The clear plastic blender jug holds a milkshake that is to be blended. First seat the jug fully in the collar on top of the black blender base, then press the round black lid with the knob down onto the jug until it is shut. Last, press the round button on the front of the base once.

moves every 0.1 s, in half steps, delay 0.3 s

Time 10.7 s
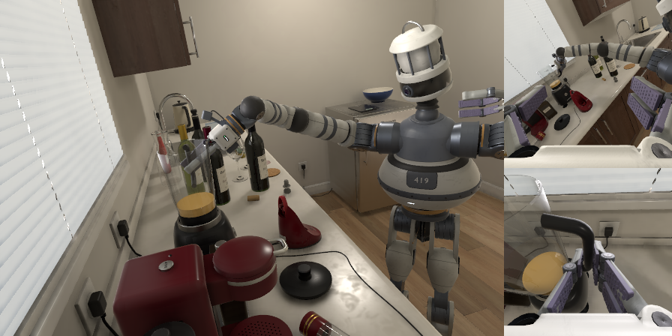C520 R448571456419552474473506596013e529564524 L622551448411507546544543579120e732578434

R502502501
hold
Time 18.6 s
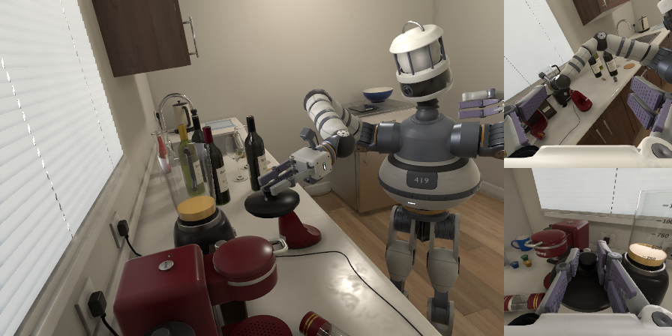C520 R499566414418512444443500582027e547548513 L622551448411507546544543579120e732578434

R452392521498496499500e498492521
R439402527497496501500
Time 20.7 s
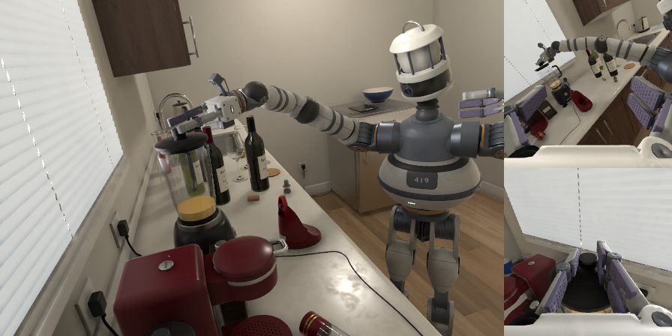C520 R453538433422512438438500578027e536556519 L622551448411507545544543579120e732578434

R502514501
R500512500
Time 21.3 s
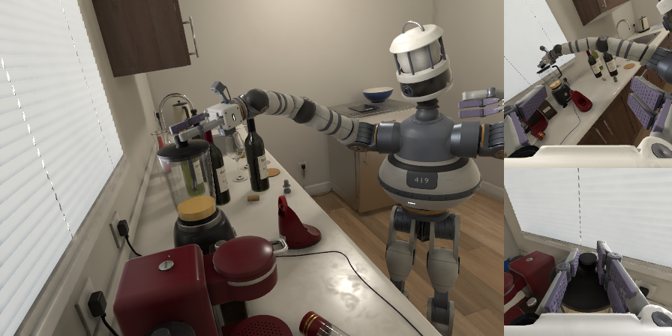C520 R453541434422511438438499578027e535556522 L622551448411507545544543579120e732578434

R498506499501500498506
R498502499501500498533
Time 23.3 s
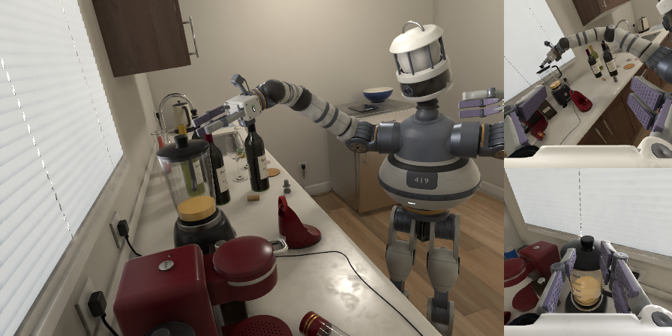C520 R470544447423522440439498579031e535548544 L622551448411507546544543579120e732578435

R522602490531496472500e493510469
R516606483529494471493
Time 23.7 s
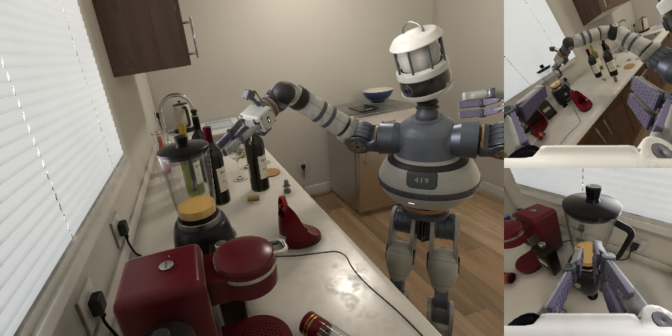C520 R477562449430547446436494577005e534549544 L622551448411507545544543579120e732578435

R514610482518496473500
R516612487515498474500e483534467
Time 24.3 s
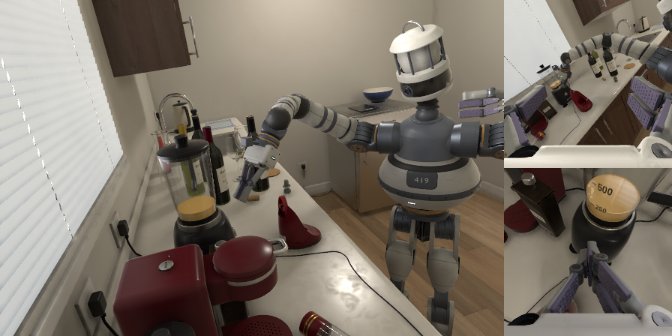C520 R482597444450575458432496573000e531557532 L622551448411507545544543579120e732578434

R506520500502500494500
R502508501
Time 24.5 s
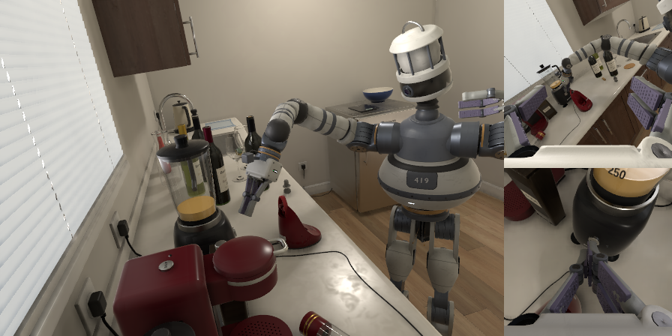C520 R484605443454579460433499574000e530559531 L622551448411507545544543579120e732578434

hold
hold
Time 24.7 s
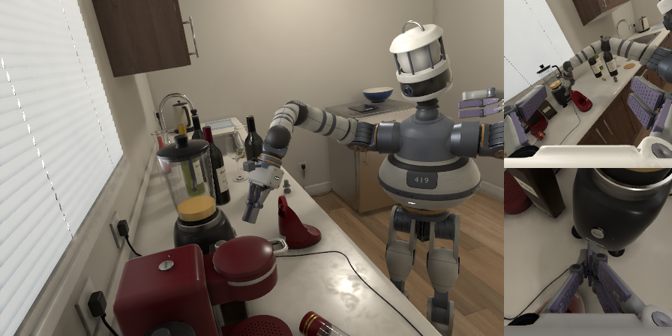C520 R484608443456581460433500574000e529560530 L622551448411507545544543579120e732578434

hold
R493506495
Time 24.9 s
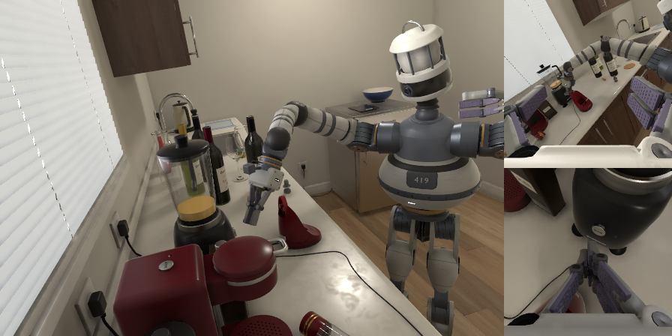C520 R485609443457581461433500574000e529560530 L622551448411507545544543579120e732578434

R486514492
R479520487
R475520487
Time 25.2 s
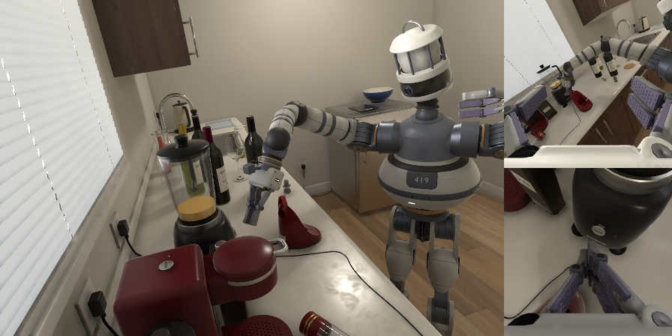C520 R484609443457581461433500574000e529560530 L622551448411507545544543579120e732578434

R476512490
R481506494
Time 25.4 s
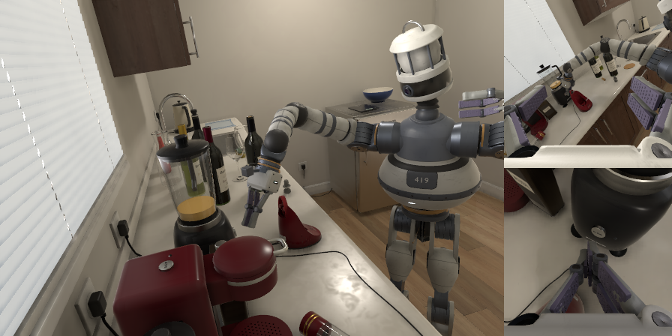C520 R482611442457581461433500574000e529562528 L622551448411507545544543579120e732578434

R484502496
R488502497
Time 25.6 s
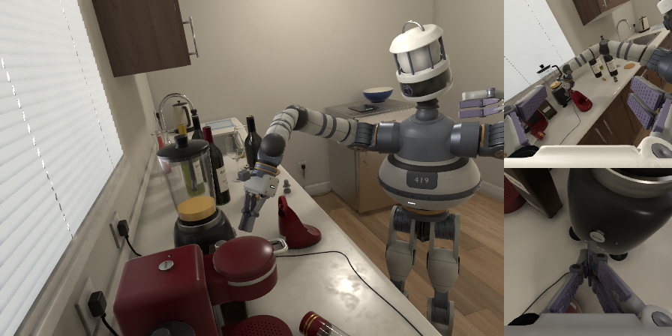C520 R480613441457581461433500574000e529563526 L622551448411507545544543579120e732578434

R493502497
hold
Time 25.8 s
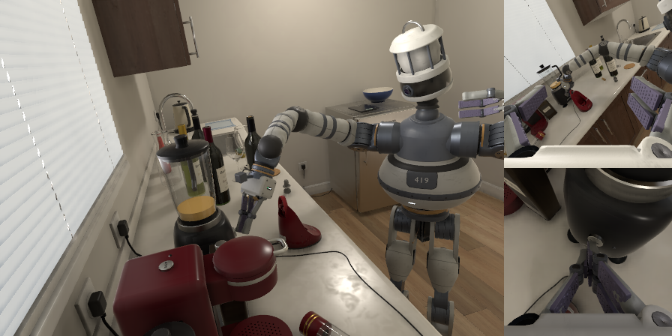C520 R478613440457581461433500574000e529564525 L622551448411507545544543579120e732578434

hold
hold
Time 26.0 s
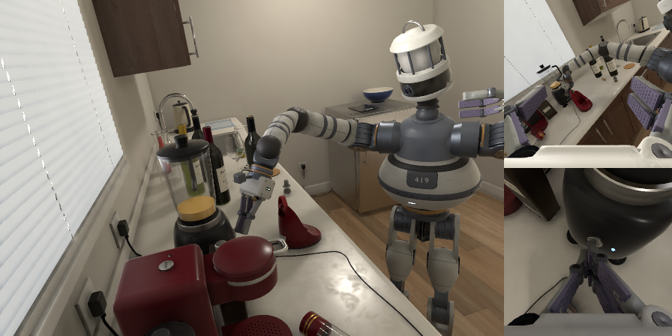C520 R478613440457582461433500574000e529564525 L622551448411507545544543579120e732578434

R502496501
R512490507
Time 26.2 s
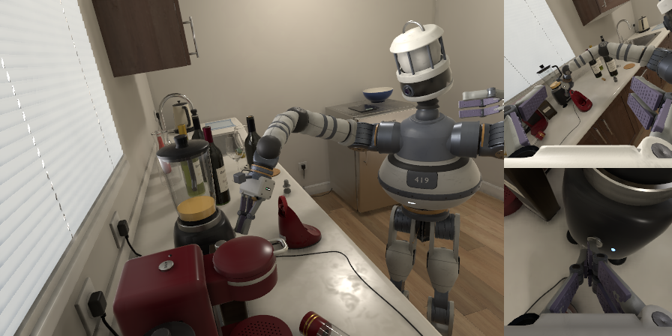C520 R478613440457581461433500574000e529564525 L622551448411507545544543579120e732578434

R531476515
R547462522500500500513
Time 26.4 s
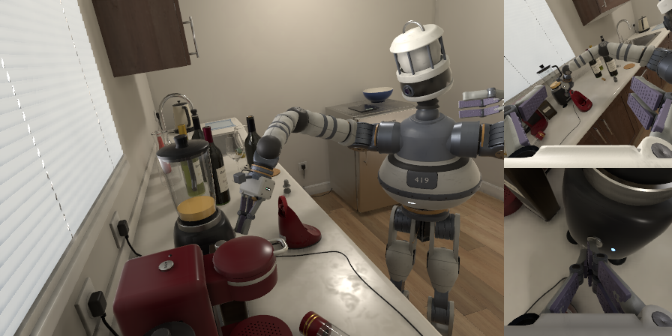C520 R478613440457581461433500574000e529564525 L622551448411507545544543579120e732578434

R554440521e509468536
R554422521500500500540
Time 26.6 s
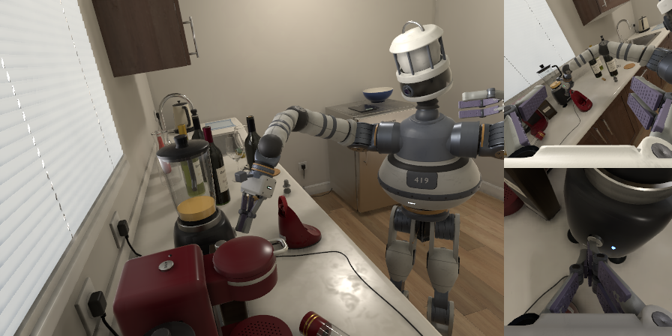C520 R480611441457581461433500574000e529562527 L622551448411507546544543579120e732578434

R553410518500500500540
R553408518501500498540
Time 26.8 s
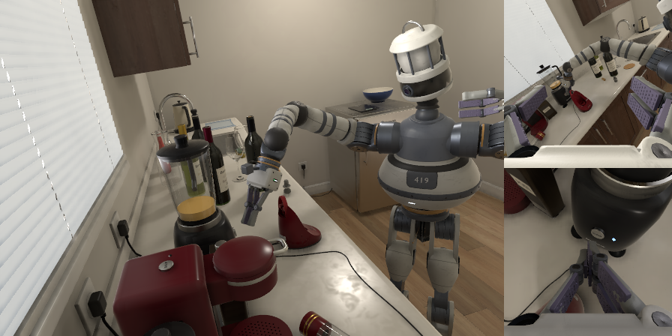C520 R486605444456581460433500574000e530558531 L622551448411507546544543579120e732578434

R548414516501500498540
R542426513503500499540
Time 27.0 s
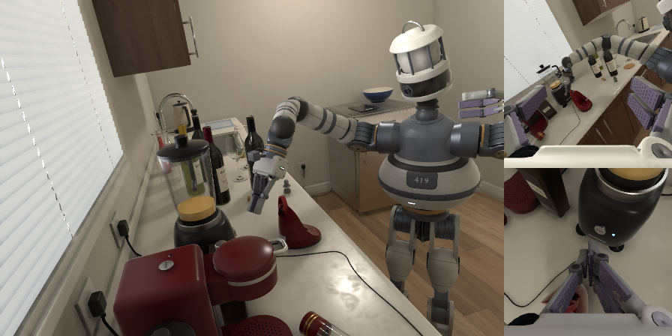C520 R491597445456580460433500574018e532554534 L622551448411507546544543579120e732578434

R530446511503500499540
R521464507501500498523
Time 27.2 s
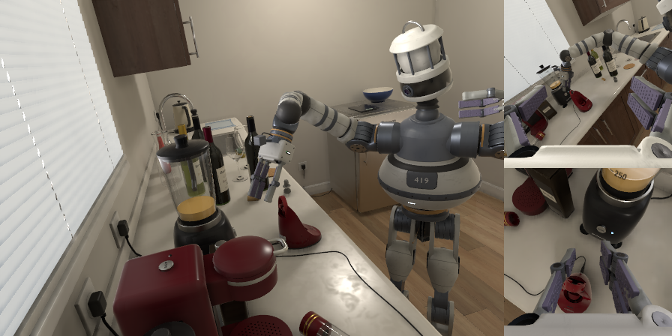C520 R496588447456581460433500574053e535550536 L622551448411507546544543579120e732578434

hold
R502494501500500500500
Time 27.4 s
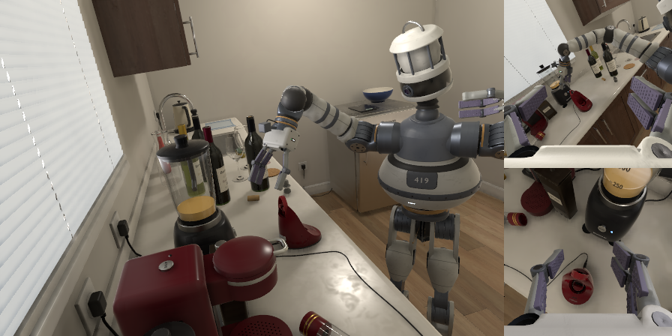C520 R500582448456581461433500574093e537548536 L622551448411507546544543579120e732578434

R500500500
hold
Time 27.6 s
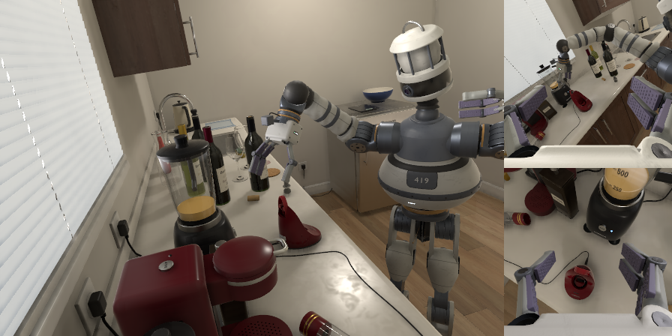C520 R501580449457581460433500574100e537547537 L622551448411507546544543579120e732578434

hold
hold
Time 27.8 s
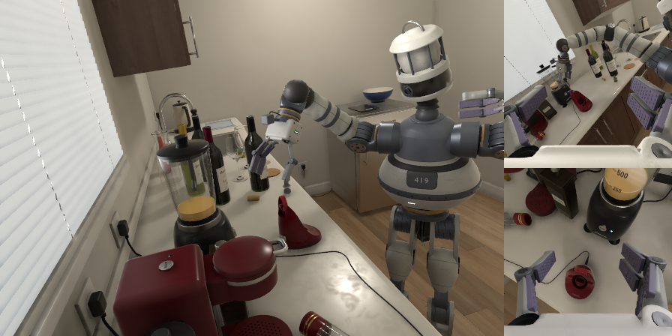C520 R501580449457581460433500574100e537547537 L622551448411507545544543579120e732578434

hold
hold
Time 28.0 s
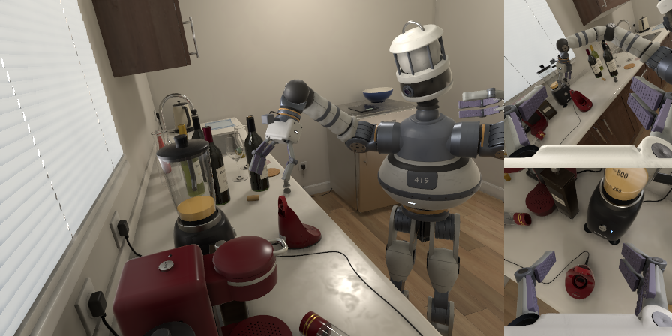C520 R501580449457581460433500574100e537547537 L622551448411507545544543579120e732578434

hold
hold
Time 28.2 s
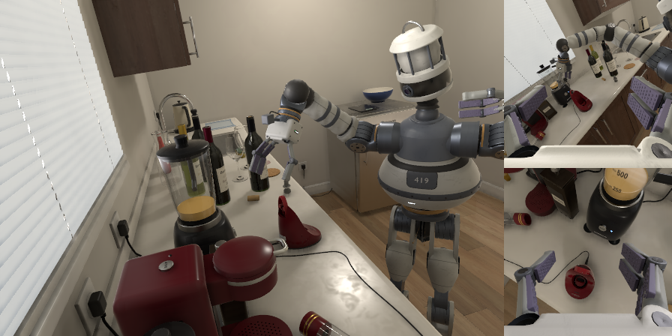C520 R501580449457581460433500574100e537547537 L622551448411507545544543579120e732578434

hold
hold
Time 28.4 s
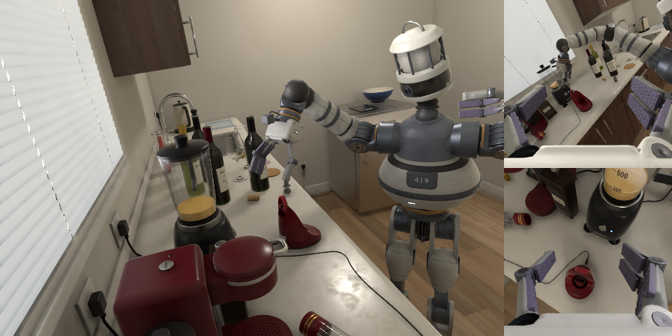C520 R501580449457581460433500574100e537547537 L622551448411507545544543579120e732578434

hold
hold
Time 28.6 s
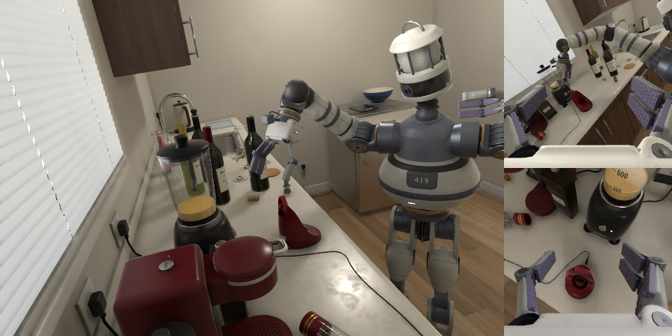C520 R501580449457581460433500574100e537547537 L622551448411507545544543579120e732578434

hold
hold
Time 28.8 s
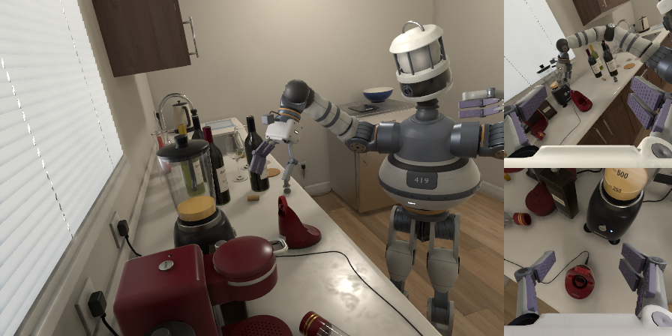C520 R501580449457581460433500574100e537547537 L622551448411507545544543579120e732578434

hold
hold
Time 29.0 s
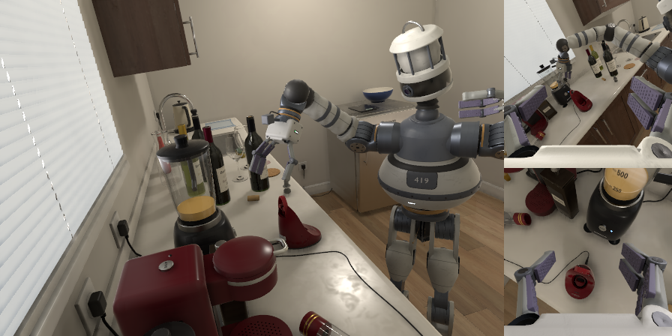C520 R501580449457581460433500574100e537547537 L622551448411507545544543579120e732578434

hold
hold
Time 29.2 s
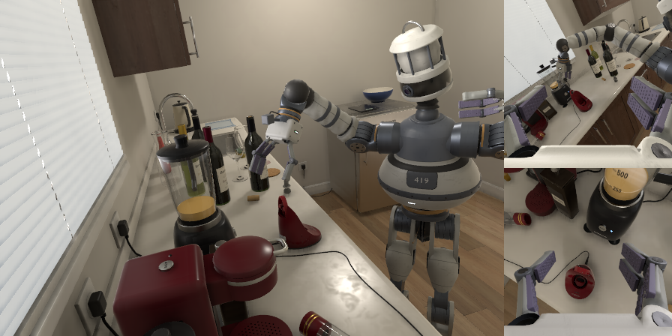C520 R501580449457581460433500574100e537547537 L622551448411507545544543579120e732578434

hold
hold
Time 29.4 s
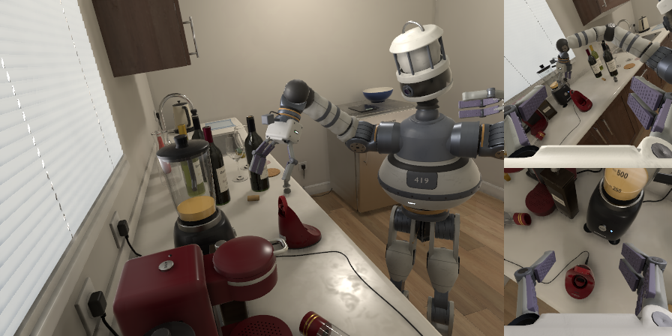C520 R501580449457581460433500574100e537547537 L622551448411507545544543579120e732578434

hold
hold
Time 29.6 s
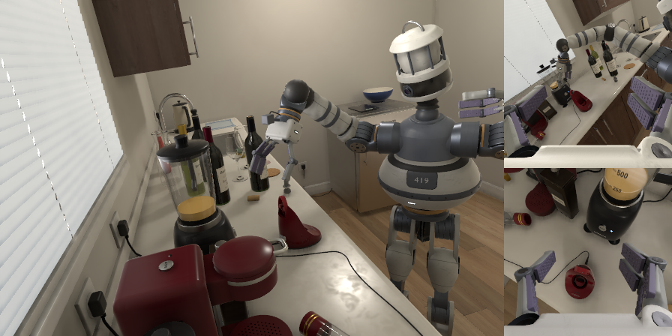C520 R501580449457581460433500574100e537547537 L622551448411507545544543579120e732578434

done
